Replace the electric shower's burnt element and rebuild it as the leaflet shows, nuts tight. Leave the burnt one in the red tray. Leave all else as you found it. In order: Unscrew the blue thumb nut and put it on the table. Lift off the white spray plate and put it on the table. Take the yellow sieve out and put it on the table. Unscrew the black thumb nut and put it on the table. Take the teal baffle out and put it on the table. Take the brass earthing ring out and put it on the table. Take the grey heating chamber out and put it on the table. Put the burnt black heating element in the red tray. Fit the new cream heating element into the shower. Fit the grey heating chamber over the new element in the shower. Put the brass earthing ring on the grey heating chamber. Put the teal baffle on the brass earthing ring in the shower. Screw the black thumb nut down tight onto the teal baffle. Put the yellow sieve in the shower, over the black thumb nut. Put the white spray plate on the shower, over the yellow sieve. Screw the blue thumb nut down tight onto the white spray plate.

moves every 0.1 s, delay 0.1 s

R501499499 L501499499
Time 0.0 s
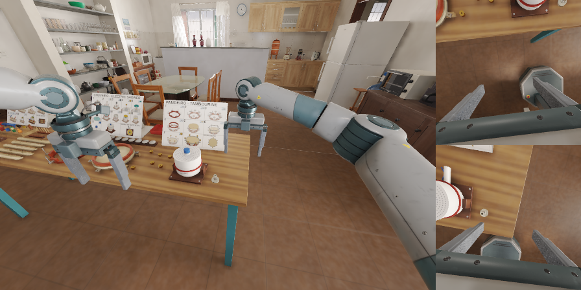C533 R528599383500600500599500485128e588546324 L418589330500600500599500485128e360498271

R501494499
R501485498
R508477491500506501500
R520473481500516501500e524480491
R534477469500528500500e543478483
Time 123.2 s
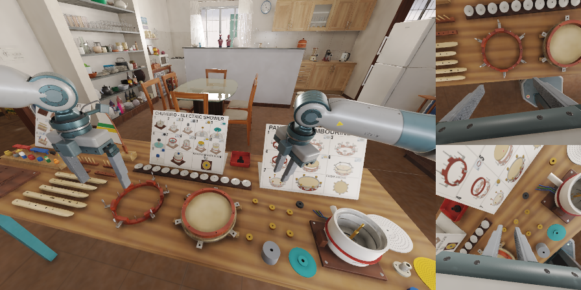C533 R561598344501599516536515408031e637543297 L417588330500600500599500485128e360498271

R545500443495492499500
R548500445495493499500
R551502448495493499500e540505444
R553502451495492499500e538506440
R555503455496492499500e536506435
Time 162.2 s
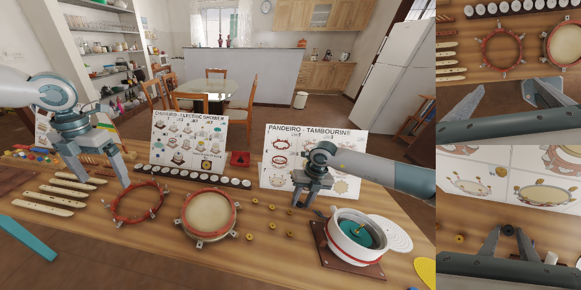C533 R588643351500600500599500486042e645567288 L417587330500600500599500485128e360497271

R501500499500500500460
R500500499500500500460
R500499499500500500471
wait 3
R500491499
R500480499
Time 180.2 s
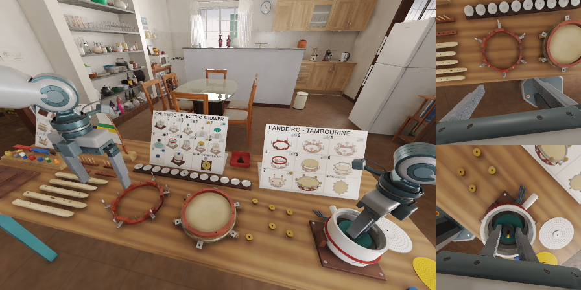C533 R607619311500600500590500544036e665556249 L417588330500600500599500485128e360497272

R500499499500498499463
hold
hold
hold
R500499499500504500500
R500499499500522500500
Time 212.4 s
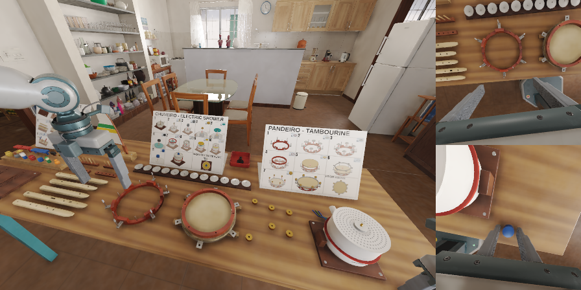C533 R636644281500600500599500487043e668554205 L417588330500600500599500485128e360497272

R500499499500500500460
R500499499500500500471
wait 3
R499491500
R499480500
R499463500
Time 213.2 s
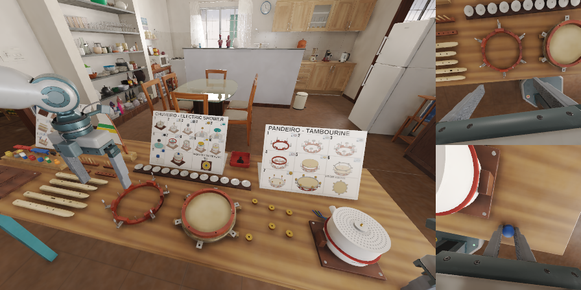C533 R636643281500600500599500487029e668554204 L417588330500600500599500485128e360497272

R498449501e500498495
R494439504e501500502
R490435508e502503513
R484436515
R477442522499500500500
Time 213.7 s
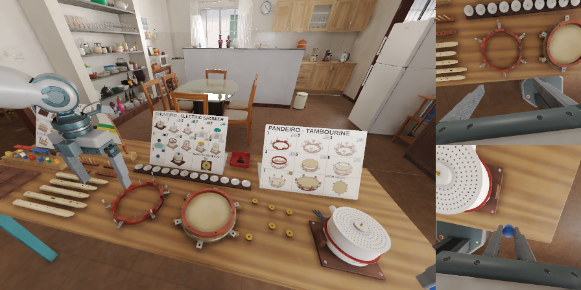C533 R634620283500600501599500487029e668554206 L417588331500600500599500485128e360497273

R469452531
R462463539
R456477544
R454489546e492501580 Le500500501
R457499543
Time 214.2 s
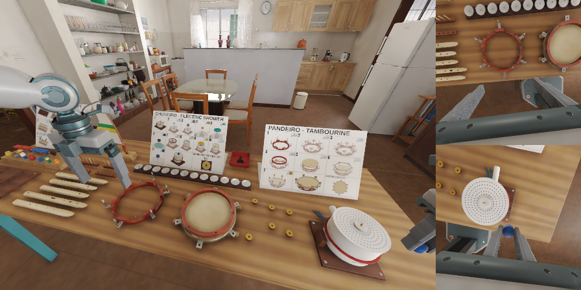C533 R617602300500600499599500487029e668555235 L417588330500600500599500485128e360497272

R463505537
R474509525
R484511514
R493508506
R497504502
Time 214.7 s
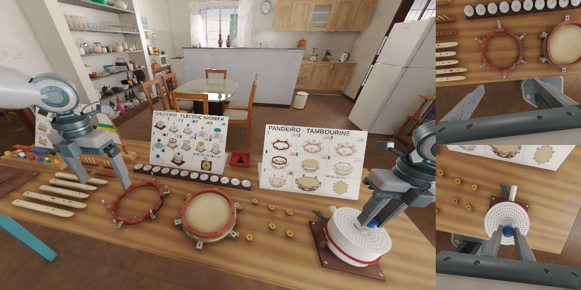C533 R607606310500600499599500487029e665557251 L417588330500600500599500485128e360497272

hold
hold
hold
R500502499
R500505499
R500507499
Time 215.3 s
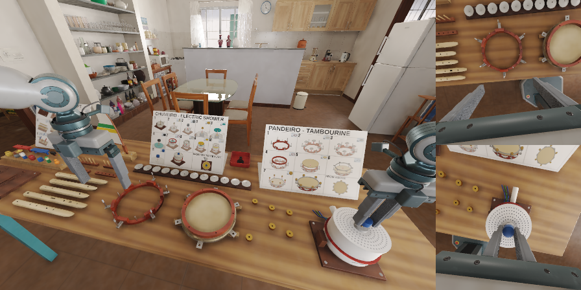C533 R606607311500600500599500487029e665557252 L417588330500600500599500485128e360498272

R500508499
hold
hold
hold
hold
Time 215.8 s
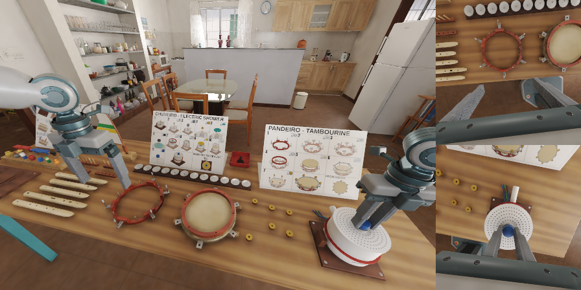C533 R607610311500600500599500487029e665558251 L417588330500600500599500485128e360498272

R500500500500508500500
R500500500500518500500
R500500500500536500500
R500500500500552500500
R500500500500563500500e499497502
R500500500500568500500
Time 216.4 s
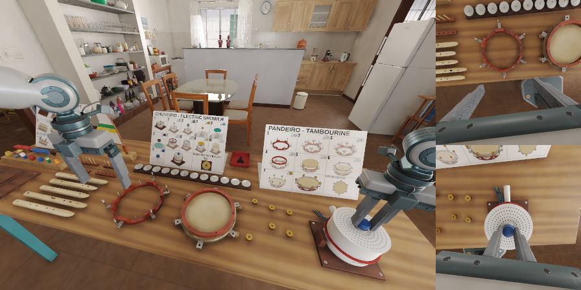C533 R606610311500600500578500437029e665558251 L417588330500600500599500485128e360498272

R500500500500569500500
R500500500500569500500
R500500500500569500500
R501500500500569500500e499497502
R501500500500569500500
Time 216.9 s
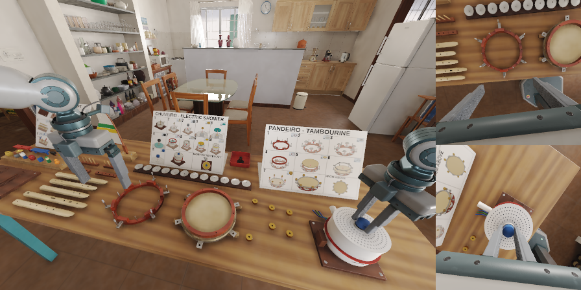C533 R606609311500600500497500400029e665557251 L417588330500600500599500485128e360497272

R501500500500569500500
R501500499500569500500
R501500499500569500500
R501500499500569500500e500497501
R500500499500569500500
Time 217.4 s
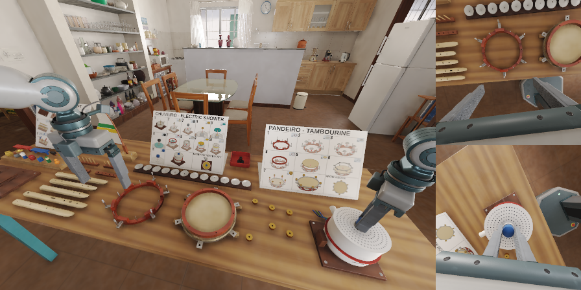C533 R607609311500600500414500450029e665557251 L417588330500600500599500485128e360497272

R500500499500569500500
R500500499500569500500
R500500499500568500500
R500500499500568500500e501497501
R500500499500568501500
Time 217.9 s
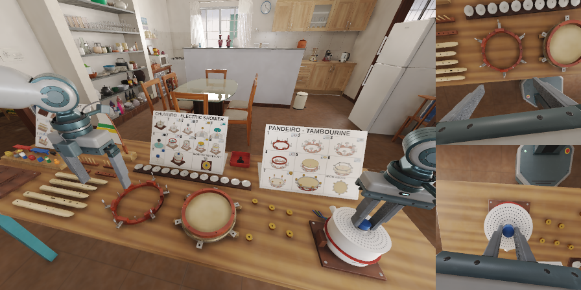C533 R607610311500600500412500548029e665556251 L417588330500600500599500485128e360497272

R500500499500569501500
R500500499500569500500
R499500499500568500500
R499500499500568500500e501498501
R499500499500564500500
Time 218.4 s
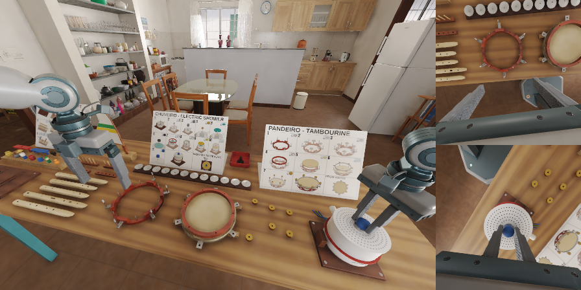C533 R607610311500600500505500600029e665556251 L417588330500600500599500485128e360498272

R499500499500546500500
hold
hold
hold
hold
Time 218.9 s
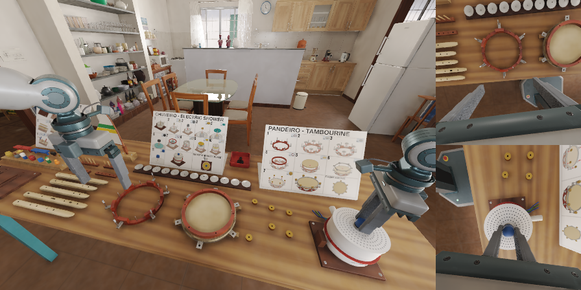C533 R607610311500600500544500590029e665556251 L417589330500600500599500485128e359498272

R499500499501500500500
hold
hold
hold
R500499499500500500500
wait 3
R500499499500500500510
R500499499500500500509
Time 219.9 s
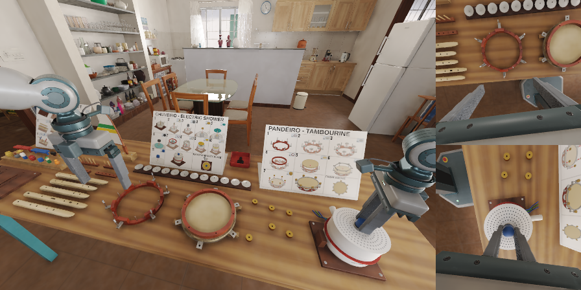C533 R607610311500600500545500590039e665556250 L417589330500600500599500485128e360498272

hold
hold
R499499499500491500500
R499499500501471500500
R499499500501451500500
